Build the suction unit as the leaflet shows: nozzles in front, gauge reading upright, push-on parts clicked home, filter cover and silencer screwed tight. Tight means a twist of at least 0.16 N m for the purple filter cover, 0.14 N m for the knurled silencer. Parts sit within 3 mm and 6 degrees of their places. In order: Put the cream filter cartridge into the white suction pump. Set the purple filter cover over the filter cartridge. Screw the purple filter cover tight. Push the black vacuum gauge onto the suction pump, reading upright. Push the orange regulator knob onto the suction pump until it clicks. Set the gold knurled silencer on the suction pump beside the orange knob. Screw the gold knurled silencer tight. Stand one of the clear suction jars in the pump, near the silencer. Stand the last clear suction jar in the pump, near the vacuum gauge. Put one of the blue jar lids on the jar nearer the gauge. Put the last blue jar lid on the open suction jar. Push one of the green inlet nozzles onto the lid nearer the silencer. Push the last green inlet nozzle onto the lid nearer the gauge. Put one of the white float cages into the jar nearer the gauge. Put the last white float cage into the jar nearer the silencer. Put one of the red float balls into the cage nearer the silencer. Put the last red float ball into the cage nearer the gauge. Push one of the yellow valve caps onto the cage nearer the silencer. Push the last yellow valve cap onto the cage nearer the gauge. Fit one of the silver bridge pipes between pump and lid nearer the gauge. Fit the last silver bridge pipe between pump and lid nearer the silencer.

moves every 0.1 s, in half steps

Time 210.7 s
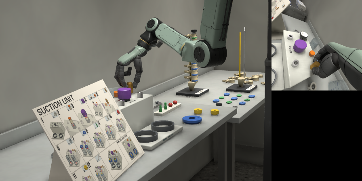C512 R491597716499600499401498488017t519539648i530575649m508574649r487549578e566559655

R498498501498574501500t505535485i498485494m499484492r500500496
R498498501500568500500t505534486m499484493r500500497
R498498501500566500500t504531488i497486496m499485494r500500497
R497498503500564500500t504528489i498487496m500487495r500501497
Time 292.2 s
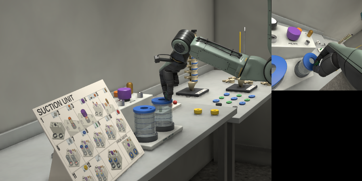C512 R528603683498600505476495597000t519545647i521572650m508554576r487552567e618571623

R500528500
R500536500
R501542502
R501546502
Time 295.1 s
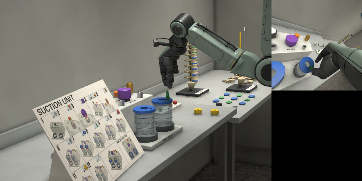C512 R528590683499600500476500597012t519534648i520579650m508552589r487548579e612571626

R500500500499500498500r500500501
Rt500499500
hold
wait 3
R498502501
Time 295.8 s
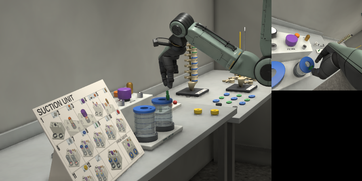C512 R528590683500600500476500597013t519534648i520579650m508552589r487548580e611571626

hold
Rt501500500
hold
hold
Rt500503500i501496500
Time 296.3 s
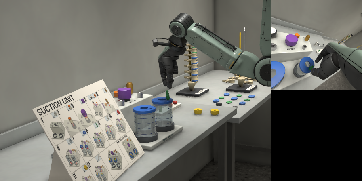C512 R528590683500600500476500597013t520534648i520579650m508552589r487548580e611571626

Rt500504500i501494500
Rt500504500i501494500
Rt500504500i501494500
Rt500503500i501494500
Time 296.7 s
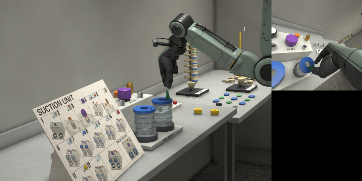C512 R528590683500600500476500597004t520539648i522571650m508552589r487548580e611571626

Rt500503500i501494500
Rt500503500i500494500
Rt500504500i500494500
Rt499504500
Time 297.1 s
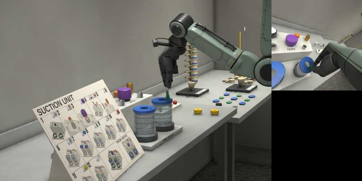C512 R528590683500600500476500597000t520543648i522564651m508552589r487548580e611571626

Rt499504500
R500506500t500504500
R498520501t500504500
R497524503501498502500t500504500
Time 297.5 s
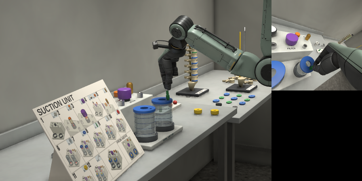C512 R528592683500600500476500597000t519546649i522563651m508552589r487548580e612571626

R498518501t500501500i500498500
R502514499t501505498i501494498m500500499r500500499
R505516496t501504498i501495498m500500497r500500497
R505522496t501508498i501493498m500500496r500500496
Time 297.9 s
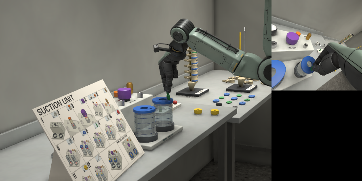C512 R528595684498600501475499597000t519545649i523559649m508552587r487548578e614571625

R503528497m500500496
R504534499m500500497r500501497
R506540498i501494498m500500498
R506546498m500500498r500501498
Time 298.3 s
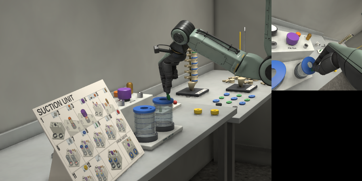C512 R527595684497600502475498597000t519545649i523560650m508553584r487549574e614571625

R507550496
R507554496
R509556495
R509548495
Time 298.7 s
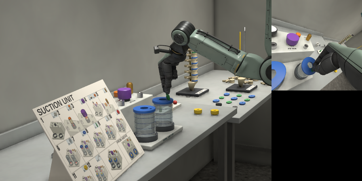C512 R527596684496600502475497597000t519544650i523559649m508553582r487550573e615571625

R510536494
R509522495
R507510496
R506496498
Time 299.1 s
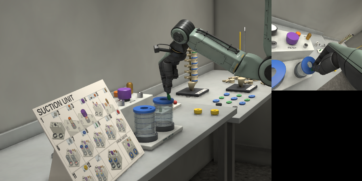C512 R528595683498600501475499597000t519545649i523560650m508553582r487550573e614571625

R504484499
R502482499t501509497i501493497
R502490499t501506498i501497499m500500501
Rt501510497i501493498
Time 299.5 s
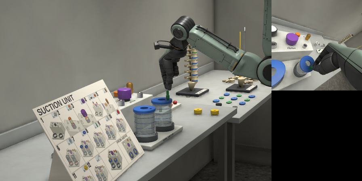C512 R528592683499600500475500597000t519547649i523562650m508552583r487550573e613571625

Rt501510497i501491497m500500499r500500499
Rt501511497i501489497m500501497r500501498
R500500500504502502500t501507498i501495498m500500499r500500499
R502498499510508505500t501510497i501492497m500500502r500499502
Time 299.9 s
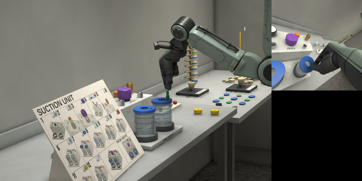C512 R528592683498600502476497597000t519548649i522562650m508553581r487550572e614571625

R503496495516512507500t502511497i502490497m500500499r500500499
R505496493522514510500t501504499i501497499m500501497r500501498
R503498495525516510500t501503499m500500498r500501498
R503498495525516510500m500500501r500500501
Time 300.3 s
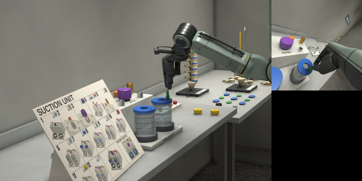C512 R529591683492598520489479597000t519548649i523563650m508553580r487550571e619571624

R502496496523514512500
R503498495519512510500
R502500496514508507500t501503499m500500501
hold
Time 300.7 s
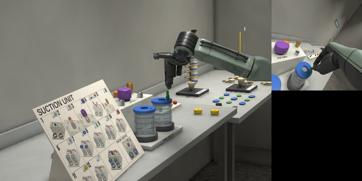C512 R529590682488594533498467594000t519548649i523563650m508553581r487550572e623570624

Ri501497499
Rr500499501
hold
Rt503501499i499503501m500499502
Rt528515494i498534504m499499521r500498507
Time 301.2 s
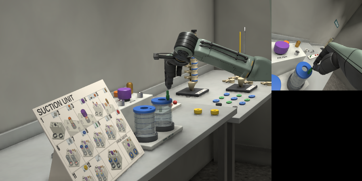C512 R529590683488594533498467594000t520548648i523564651m508553582r487549573e623570624

Rt550531481i500573493m497524556r499503538
Rt552546465i508591473m496586561r495547568
Rt528553453i510569466m498622521r491612544
Rt499547456i510535474m501597486r493614505
